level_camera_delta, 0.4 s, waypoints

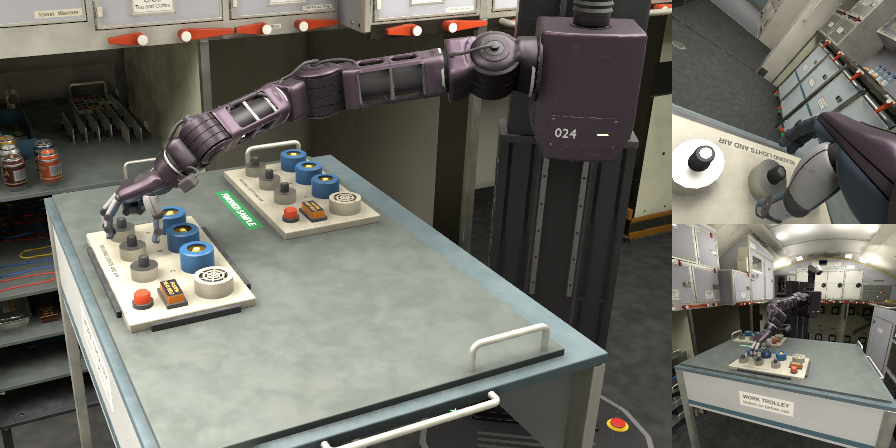R -325 566 1224, -15 99 1, -99 -15 1, 58, tips 11 4 105, 20 75 105, 6 75 105, -8 33 52, -18 34 46. Base. Camera 1438, 0 41 91, 100 0 0

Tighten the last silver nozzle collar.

R516495465500448496499t501500500i500500500m500500500r500500504l501499504 B500500500
